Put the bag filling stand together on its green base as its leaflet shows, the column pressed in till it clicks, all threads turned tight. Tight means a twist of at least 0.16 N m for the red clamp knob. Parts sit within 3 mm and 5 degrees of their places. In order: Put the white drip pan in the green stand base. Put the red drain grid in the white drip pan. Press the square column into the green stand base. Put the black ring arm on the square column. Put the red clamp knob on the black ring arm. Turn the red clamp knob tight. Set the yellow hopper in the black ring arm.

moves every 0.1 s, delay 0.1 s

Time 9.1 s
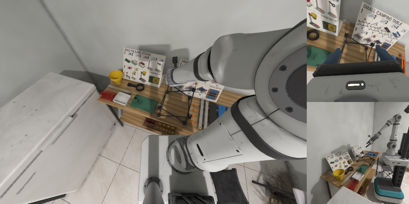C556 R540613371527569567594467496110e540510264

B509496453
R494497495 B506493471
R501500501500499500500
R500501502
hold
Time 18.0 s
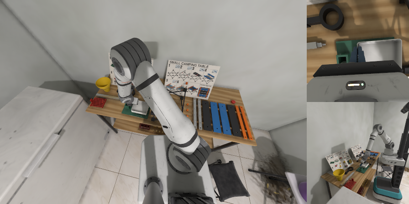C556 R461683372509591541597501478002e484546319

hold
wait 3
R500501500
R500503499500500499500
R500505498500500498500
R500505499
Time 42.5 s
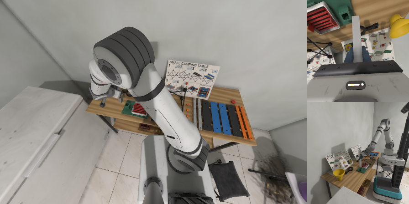C556 R441645368514575564407489534025e486532298

R511514494506493490500
R506513497505495493500
R502510499503496496500
R501506499501498498500
hold
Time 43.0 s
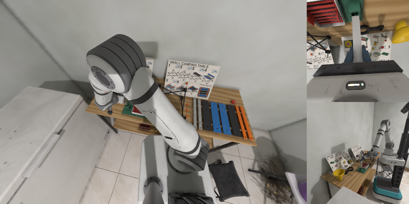C556 R446651366516567572403499523025e482535298

hold
R500500500501500500500
hold
hold
hold
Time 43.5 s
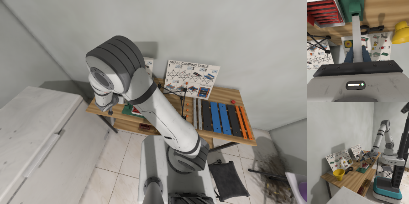C556 R446652366516567573403499523025e481535298

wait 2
R500500501
R501502502
R501504503500499499500
R500504502
R500504500
R500505499
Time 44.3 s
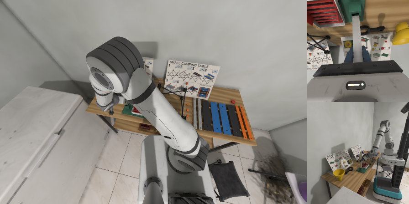C556 R446653367516567573402500522025e480536299

R500506499
R500506500
R500505500
R500505500
R500505500
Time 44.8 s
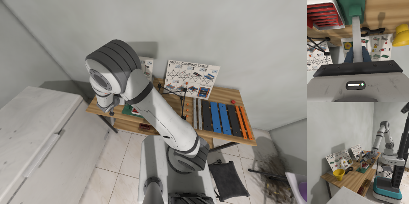C556 R446656367516567573402500522025e479538300

R500506500500500500500
R501505500
R501505500
R500505500
R500506500
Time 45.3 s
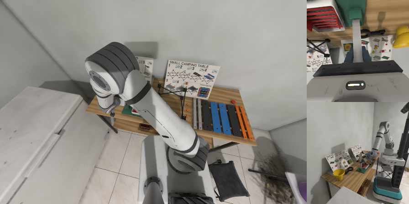C556 R446660367516567573402500522025e477540301

R500505500
R500505499
R500505499
R500506500
R501505500
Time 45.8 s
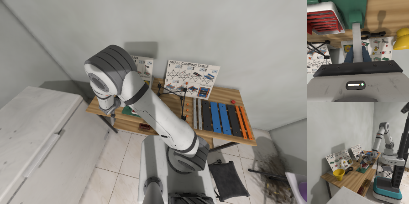C556 R446663367516567573402500522025e475542302

R501505500
R500505500
R500506500
R500508500
R501510500
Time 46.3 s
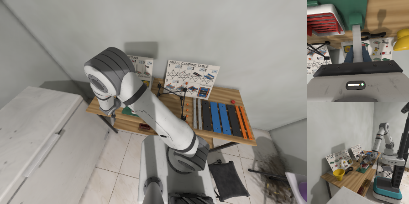C556 R445664367516566573402500522025e474544303

R501511500
R500500500
hold
hold
hold
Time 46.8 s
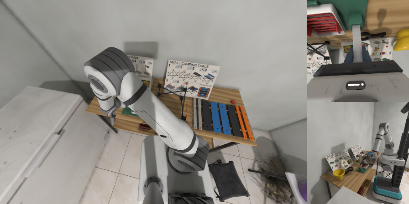C556 R446664367516566573402500522025e474543302

hold
hold
R501500500499500500516
hold
hold
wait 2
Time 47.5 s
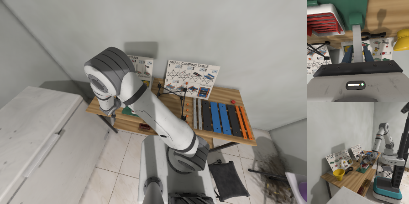C556 R446664367516566573402500522039e474544302

hold
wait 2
R498491489
R495481479499501501503
R490474475497505505500
R486473479495510508500
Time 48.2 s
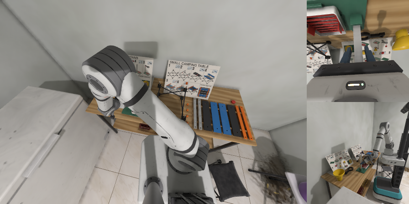C556 R445661363516567572402500522041e476540299

R480473487493513510500
R475474494492514511500
R473477505492514511500
R475483514492514511500
R478490522492514512500
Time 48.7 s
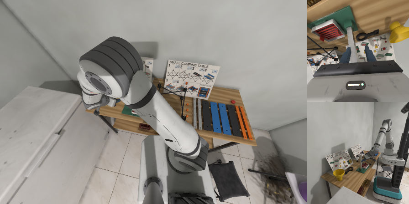C556 R434647358518578560411487544044e481534294

R482496526492514512500
R485500529492514512500
R488503530493514512500
R491506530493514512500
R493508530493513511500
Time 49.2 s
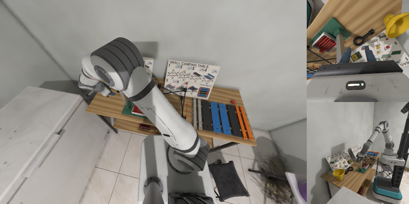C556 R425645371514589543429478567044e480539304

R494510529492513511500
R496512528492514512500
R498514528493514512500
R500516527493514512500
R502519525492514512500
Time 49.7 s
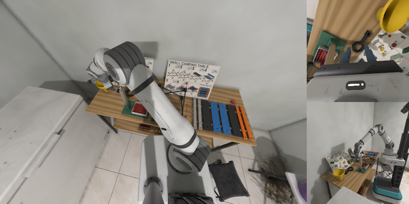C556 R422651386504596528454477586044e480547317

R504521524492514512500
R506522522493514512500
R507524521493514512500
R508526520493514511500
R509527520492514511500
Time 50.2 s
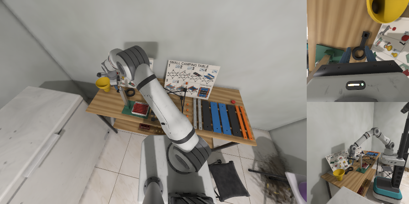C556 R424662398488598515482483597044e483556329

R508529520492514512500
R507530520493514512500
R504530517494512510500
R502528513495510509500
R500520508496507506500
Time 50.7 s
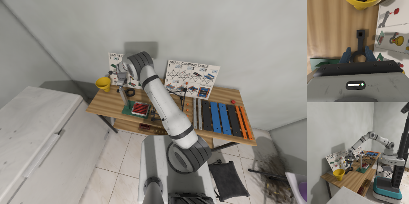C556 R428678408472596507509496599044e487569341

R499512504498504504500
R498505501499502502500
hold
R500500500
hold
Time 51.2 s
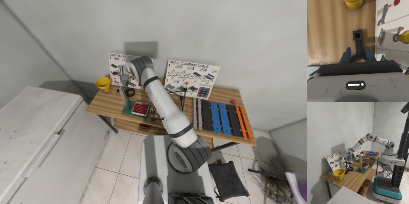C556 R428684411466594505517501599044e488574344

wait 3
R499507500500501500500
R498515501501501500500
R495521501
R494520501
R494516501
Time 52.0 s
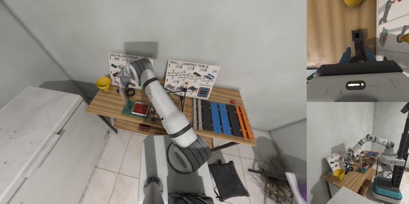C556 R427690411466594506518500598044e487578345

R496512500
R498506500
hold
hold
R500499500500500500460
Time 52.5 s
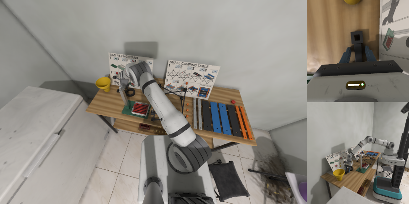C556 R425695411466594506518500598044e485583346

R500499500500500500460
R500500500500500500460
R500500500500500500460
hold
hold
hold
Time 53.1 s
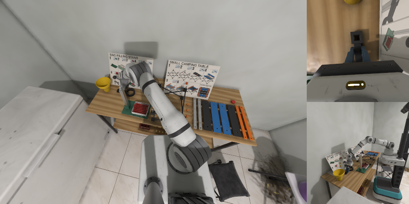C556 R425695412466594506518500598022e485583346

hold
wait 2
R500488499
R501475499
R505460495
R509453490
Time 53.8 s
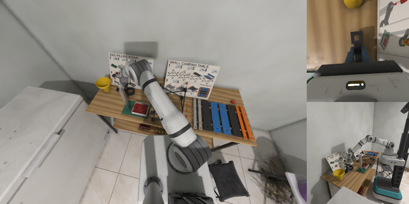C556 R425688411466594506518500598021e486579345

R512449485
R513449482
R513450480
R513451479499501499500
R513451478
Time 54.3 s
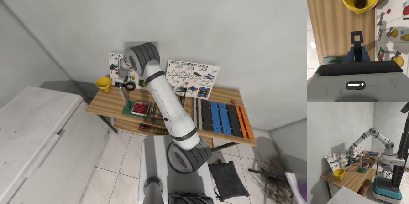C556 R431662403466594507518500598021e492556336

R513451478500501499500
R513451478500501500500
R513451477
R515453476499501500500
R516455474499502499500
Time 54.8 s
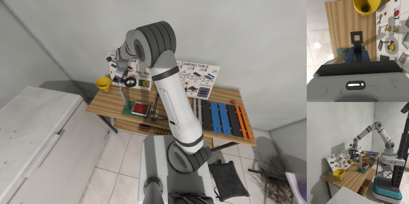C556 R438637391466594507520500598021e501536322

R517458470
R519462466500501500500
R522471461500501500500
R524481459
R520493465
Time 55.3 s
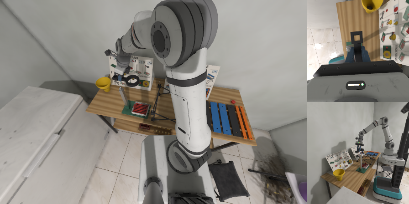C556 R448618374466594508523499597021e513521303

R515503475
R509508486
R504508493
R501506497
R501505499
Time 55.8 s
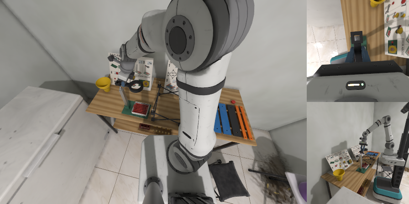C556 R454620364467594508523500597021e519517294

R500503500
R500501500
hold
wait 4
R500501500
R500503500
